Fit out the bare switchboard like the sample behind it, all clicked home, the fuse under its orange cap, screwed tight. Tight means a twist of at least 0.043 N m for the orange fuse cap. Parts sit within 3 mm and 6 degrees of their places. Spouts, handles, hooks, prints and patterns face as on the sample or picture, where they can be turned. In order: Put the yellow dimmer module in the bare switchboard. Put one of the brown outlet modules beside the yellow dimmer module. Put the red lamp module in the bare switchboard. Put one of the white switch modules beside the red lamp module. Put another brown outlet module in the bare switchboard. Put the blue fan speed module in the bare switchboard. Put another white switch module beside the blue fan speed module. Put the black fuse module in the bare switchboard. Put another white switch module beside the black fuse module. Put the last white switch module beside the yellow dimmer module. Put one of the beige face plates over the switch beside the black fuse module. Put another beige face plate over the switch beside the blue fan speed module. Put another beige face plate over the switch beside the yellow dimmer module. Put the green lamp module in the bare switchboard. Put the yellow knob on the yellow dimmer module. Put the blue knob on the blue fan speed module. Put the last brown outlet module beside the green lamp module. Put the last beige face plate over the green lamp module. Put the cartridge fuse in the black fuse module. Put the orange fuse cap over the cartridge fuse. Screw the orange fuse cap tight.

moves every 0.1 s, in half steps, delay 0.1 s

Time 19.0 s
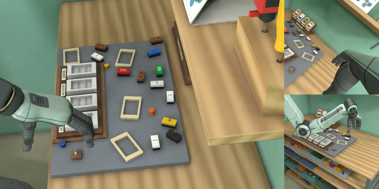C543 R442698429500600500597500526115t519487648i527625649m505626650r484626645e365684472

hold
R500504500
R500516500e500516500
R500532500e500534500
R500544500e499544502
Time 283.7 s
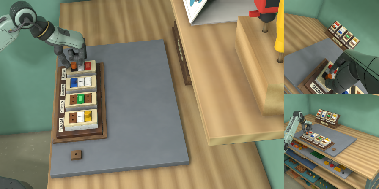C543 R431748561500600500597500526011t520535649i521577650m508553585r486550574e333721509

Rt500501500i499500500m500500502r500499502
Rt499500500r500498505
Rm499500503
R500494500t500497500i500503500
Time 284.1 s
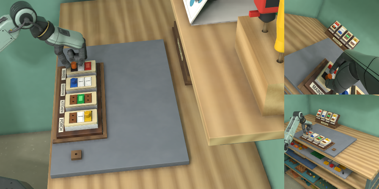C543 R431748561500600500597500526011t520535649i521577650m508553586r486548578e333721509

R496474500t500494500i499506500m500500502
R485452499t500491500i499509500
R469434497t500490500i499511500m500499501
R455424494t500489500i499511500m500499501
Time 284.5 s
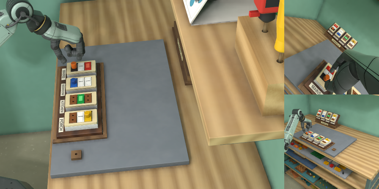C543 R429741561500600500597500525021t519528649i520584650m508553589r486548579e334721509

R451424494t500489500i500511500
R455430496t500488500i500511500
R463442497
R474458497
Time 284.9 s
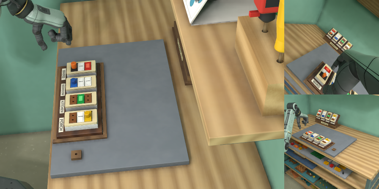C543 R419725560501600500597499525041t519515649i520598650m508552589r486548579e334721510

R487480500
hold
hold
hold
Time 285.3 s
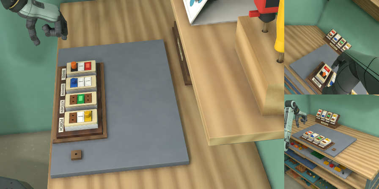C543 R416721560500600500597500525045t520512649i520600650m508552589r486548579e336721511

hold
hold
hold
hold
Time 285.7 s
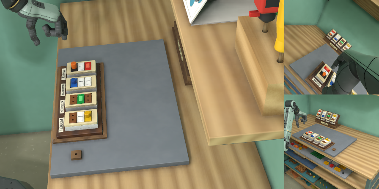C543 R416721560500600500597500526045t520512649i520600650m508552589r486548579e336721511

hold
hold
hold
hold
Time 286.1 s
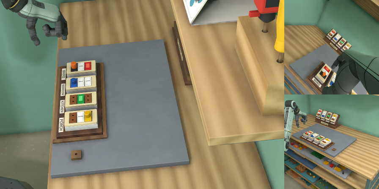C543 R416721560500600500597500526045t520512649i520600650m508552589r486548579e336721511

done
